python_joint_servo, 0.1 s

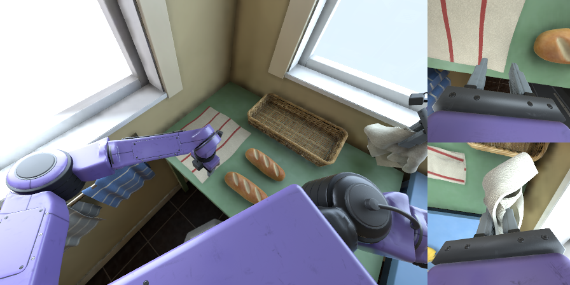R joints 100 137 101 97 31 140 -139, 97 -698 1009, 0 0 -100, 69 -72 0, 18. L joints 87 0 79 96 55 96 0, 354 -112 849, 3 1 -100, -93 -36 -4, 45. Torso joints 728. Base. Head -26 57. Camera 112 -31 1430, 49 -23 -84, -44 -90 0
right.servo_j([1.754, 2.393, 1.758, 1.696, 0.533, 2.435, -2.423])
right.gripper.move(0.018)
left.servo_j([1.517, -0.007, 1.375, 1.678, 0.954, 1.678, -0.003])
left.gripper.move(0.045)
torso.move(0.728)
base.move(0.000, 0.000, 0.000)
head.move(-0.450, 1.001)

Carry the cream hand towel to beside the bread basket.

right.servo_j([1.860, 2.426, 1.646, 1.693, 0.491, 2.366, -2.396])
right.gripper.move(0.011)
left.servo_j([1.512, -0.008, 1.370, 1.675, 0.951, 1.673, -0.001])
torso.move(0.731)
